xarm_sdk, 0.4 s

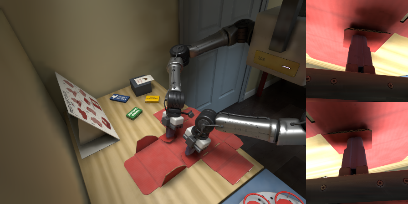R 658 -82 30, 33 16 -93, -8 99 14, 0. L 647 46 32, 35 -12 -93, -8 98 -16, 0. Base. Camera 974 414 694, -35 -70 -62, -85 52 -10
right.set_servo_cartesian([658.2, -81.7, 29.9, 171.2, 20.0, -178.3])
right.set_gripper_position(0)
left.set_servo_cartesian([647.1, 46.5, 31.7, -170.5, 19.8, -172.0])
left.set_gripper_position(0)
base.move(0.0, 0.0, 0.0)

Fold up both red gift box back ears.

right.set_servo_cartesian([640.4, -97.3, 78.0, 174.3, 19.9, -177.3])
right.set_gripper_position(4)
left.set_servo_cartesian([627.3, 59.0, 79.0, -173.9, 20.1, -173.2])
left.set_gripper_position(11)
base.move(0.0, -0.1, 0.0)
